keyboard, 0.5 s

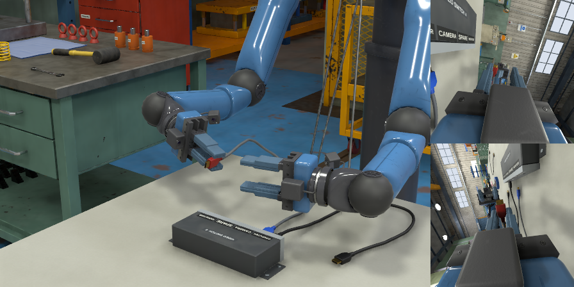R -6 481 1258, 56 24 -79, -19 97 15, 19. L 55 466 1143, -90 0 43, 0 -100 0, 40. Camera 594, 0 33 94, 100 1 0

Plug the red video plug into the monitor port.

R> d11 f20 s15 i12 j15 x19 L> d23 s35
